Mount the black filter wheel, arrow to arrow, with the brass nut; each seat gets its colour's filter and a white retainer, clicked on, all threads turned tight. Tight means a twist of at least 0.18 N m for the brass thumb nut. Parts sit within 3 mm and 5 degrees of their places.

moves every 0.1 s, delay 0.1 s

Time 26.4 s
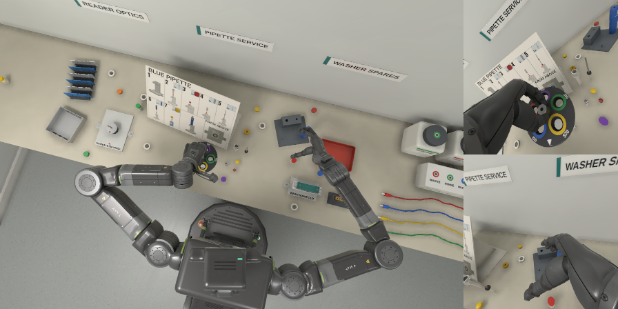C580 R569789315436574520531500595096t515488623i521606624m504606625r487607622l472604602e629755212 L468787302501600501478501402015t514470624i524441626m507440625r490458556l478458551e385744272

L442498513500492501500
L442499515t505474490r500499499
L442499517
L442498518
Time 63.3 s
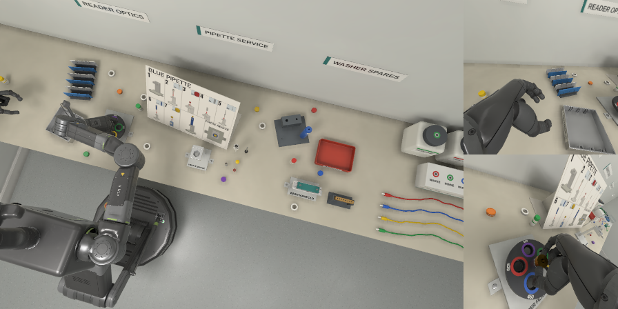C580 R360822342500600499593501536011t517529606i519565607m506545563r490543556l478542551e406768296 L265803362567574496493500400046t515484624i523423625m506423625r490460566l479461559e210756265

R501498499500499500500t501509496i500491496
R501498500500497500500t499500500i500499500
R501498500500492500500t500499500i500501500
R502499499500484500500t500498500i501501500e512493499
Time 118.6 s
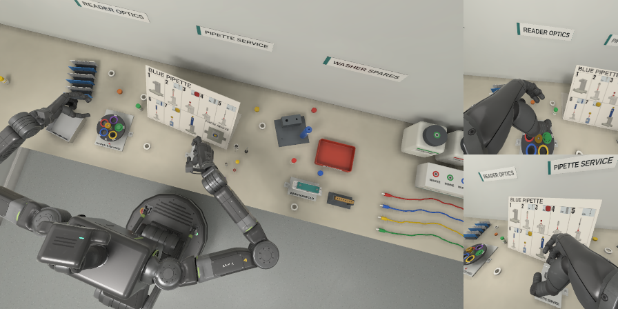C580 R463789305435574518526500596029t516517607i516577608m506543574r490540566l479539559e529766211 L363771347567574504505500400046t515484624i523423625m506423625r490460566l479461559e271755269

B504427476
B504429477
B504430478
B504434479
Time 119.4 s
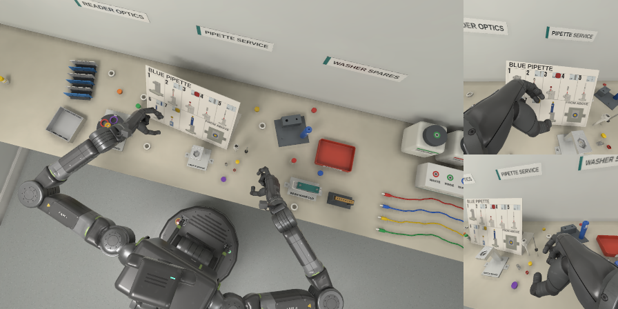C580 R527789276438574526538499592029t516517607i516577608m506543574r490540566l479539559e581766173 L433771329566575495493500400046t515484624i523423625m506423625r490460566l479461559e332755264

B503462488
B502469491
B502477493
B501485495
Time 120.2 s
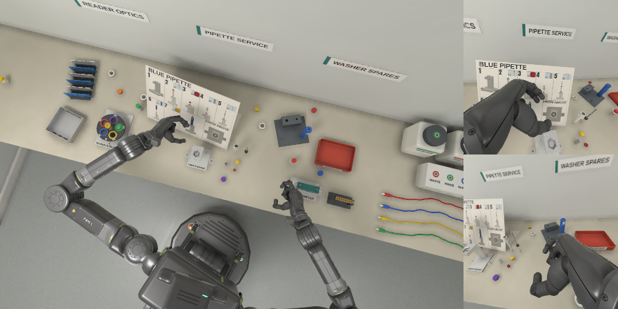C580 R546788264439574529542499591029t516517607i516577608m506543574r490540566l479539559e600766158 L455771322566574493489500401046t515484624i523423625m506423625r490460566l479461559e355755260

B515477492
B520470490
B524464488
B527458486
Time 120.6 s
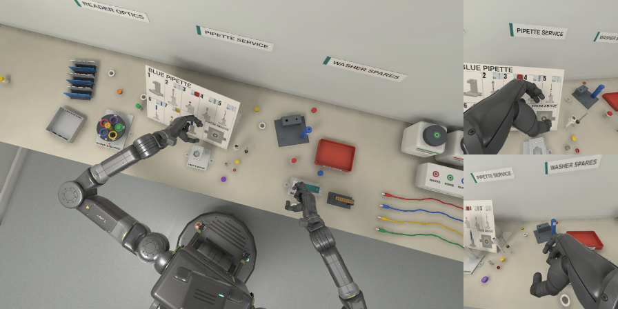C580 R564789262440574530545499589029t516517607i516577608m506543574r490540566l479539559e614766154 L474771322566574491486501401046t515484624i523423625m506423625r490460566l479461559e373755264

B530453484
B533450483
B536446481
B537442480
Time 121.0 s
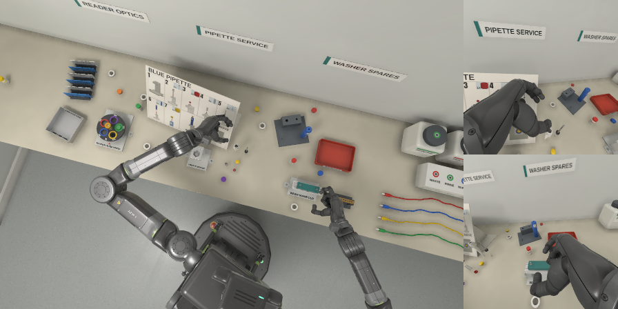C580 R589789258441574533548499588029t516517607i516577608m506543574r490540566l479539559e631766149 L501771322566574488481500402046t515484624i523423625m506423625r490460566l479461559e394755267

B539439479
B540439479
B541438478
B540438479
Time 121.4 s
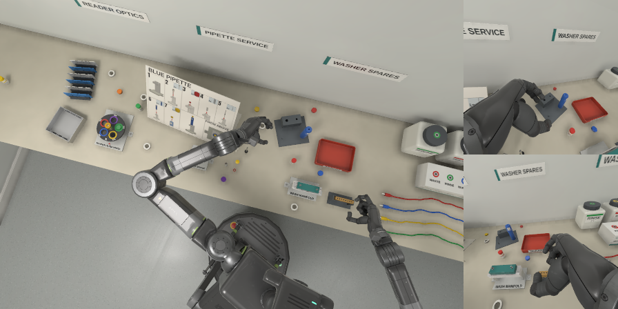C580 R624789251443574536554499584029t516517607i516577608m506543574r490540566l479539559e659766139 L541771320565574484475500403046t515484624i523423625m506423625r490460566l479461559e429755271

B539439479
B538441480
B537443480
B535447482
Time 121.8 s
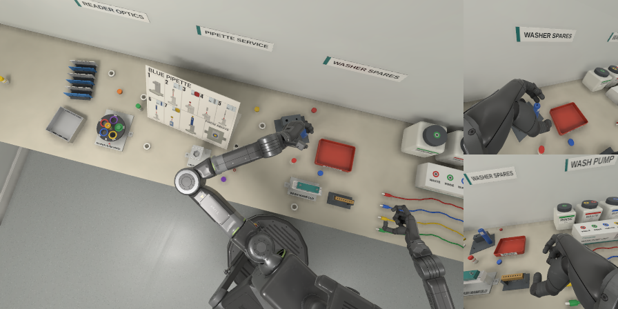C580 R658789241446574540559500581029t516517607i516577608m506543574r490540566l479539559e686766128 L579771315564574480470500405046t515484624i523423625m506423625r490460566l479461559e465755273

B532451483
B529456485
B525462487
B522467488
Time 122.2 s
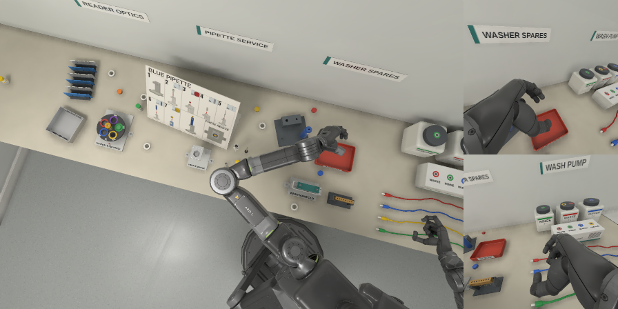C580 R685789232448574542562500578029t516517607i516577608m506543574r490540566l479539559e708766117 L610771310562575477465500406046t515484624i523423625m506423625r490460566l479461559e495755274

B518473490
B513480493
B509487496
hold
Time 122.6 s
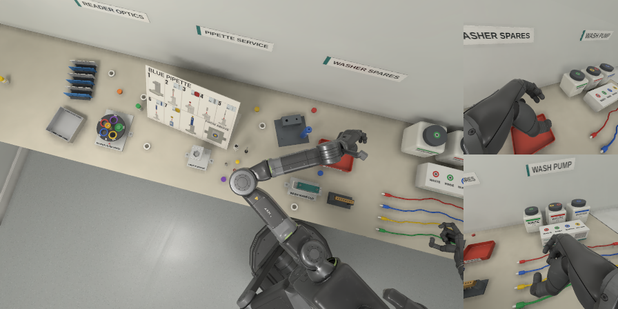C580 R700789226449574544564500576029t516517607i516577608m506543574r490540566l479539559e722766109 L627771306562575475463500407046t515484624i523423625m506423625r490460566l479461559e513755273

hold
hold
hold
hold
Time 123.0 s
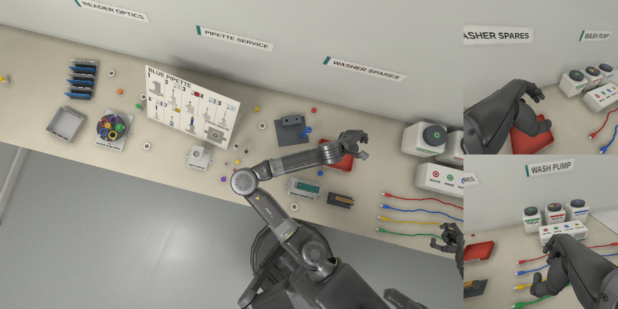C580 R699788227449574544564499576029t516517607i516577608m506543574r490540566l479539559e722766109 L626771306562574475463500407046t515484624i523423625m506423625r490460566l479461559e513755273

L502499499
hold
hold
hold
Li500499501m500501500
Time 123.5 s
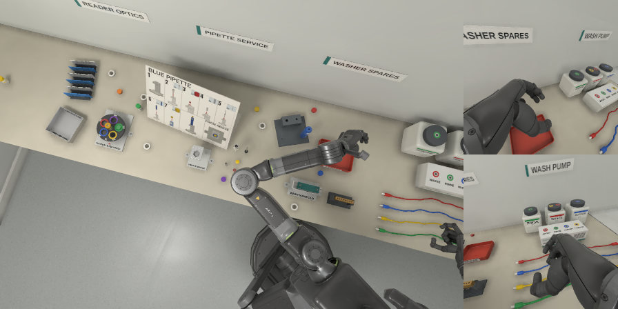C580 R699789227449574544564500576029t516517607i516577608m506543574r490540566l479539559e722766110 L626771306562574475463500407046t515484624i523423625m506423625r490460566l479461559e513755273

Lt500505501i499493502m500509496
Lt500515502i496483502m499525482
Lt500523500i494476499m499529466
Lt500523498i493479497m500523456
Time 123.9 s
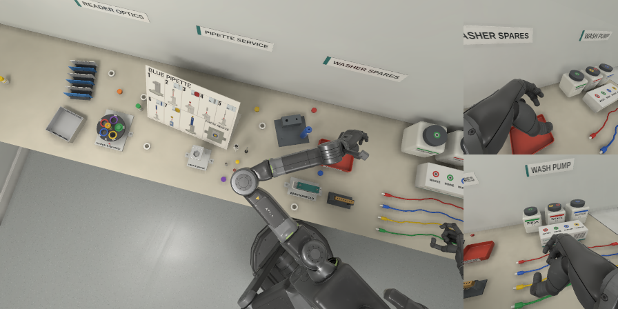C580 R699789227449574544564500576029t516517607i516577608m506543574r490540566l479539559e722766110 L626771306562574475463500407053t515493626i521411627m505440615r490460566l479461559e513755273

Lm501511470
Lm501501485
Lm501501494
Lm500500496
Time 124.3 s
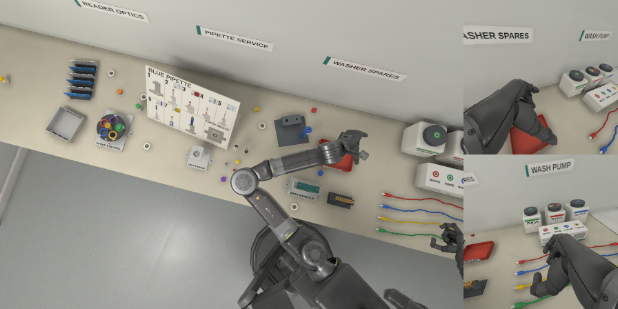C580 R699789227449574544565500576029t516517607i516577608m506543574r490540566l479539559e722766110 L626771306562574475463500407071t515511623i516396624m506456577r490460566l479461559e513755273

L499499503t500497501i499504501
L496499511t500491501i499510501
L492499523500499501500t500489501i500512501
L486499538501495502500t500488500i500509499
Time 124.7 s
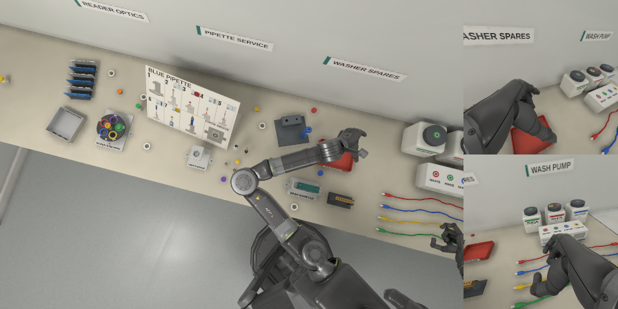C580 R699789227449574544565499576029t516517607i516577608m506543574r490540566l479539559e722766110 L625771309562574475463500407061t515506624i515404626m506456574r490460566l479461559e513755273

L482499548502491504500t500490497i500509492
L480499554502488505500t500490491i500510485
L480498556502487507500t501487483i501511483
L480498557502485507500i502509489
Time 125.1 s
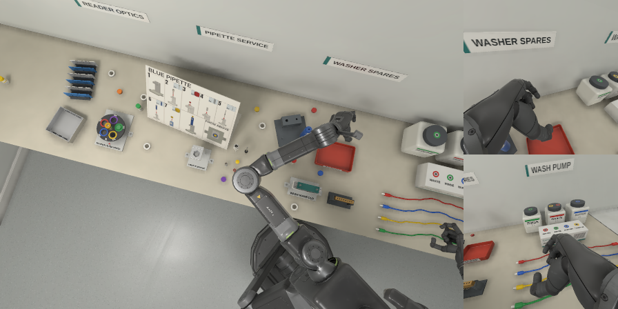C580 R699789227449574544565499576029t516517607i516577608m506543574r490540566l479539559e722766110 L618771328560578484474500404039t515492619i515419615m506456574r490460566l479461559e515755274

L480498556502484508500t501492490i501503495
L480499556502483508500i500503499
L481503555502483509500t499500500
L482513552501482509500t500496499i501507498m500500499r500500499l500500499
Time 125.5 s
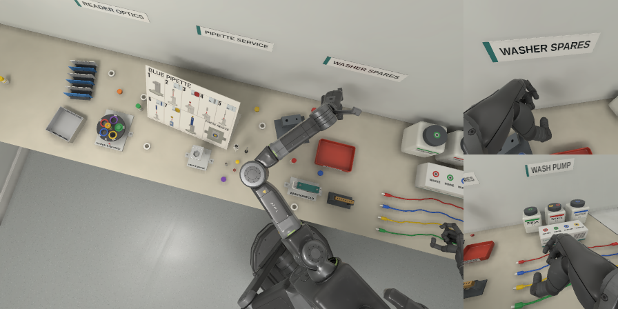C580 R699789227449574544565499576029t516517607i516577608m506543574r490540566l479539559e722766110 L609772351554584497494500400027t517482607i516425607m506456574r490460566l479461559e522756280

L485527544500482509500t500498500i500501500m501500500r500500501l500499500
L490543530500481510500i500499500m500500501e517504509
L496553516500482510500m500500501r500500501l500500501
L500558505500482509500
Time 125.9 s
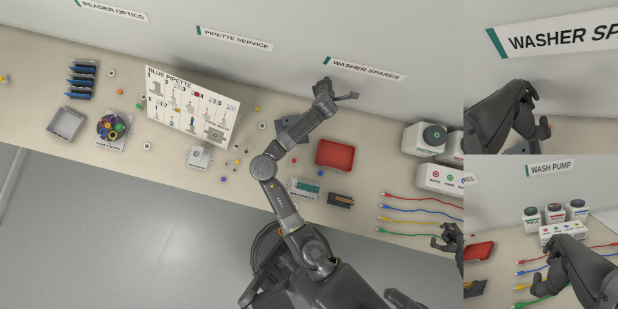C580 R699789227449574544565500576029t516517607i516577608m506543574r490540566l479539559e722766110 L603784367542590508518500402024t516480607i517427607m506456574r490460566l478460559e531758285

L501561500499483508500
L501561498498484507500
L502560498498486507500
L502556498498488506500
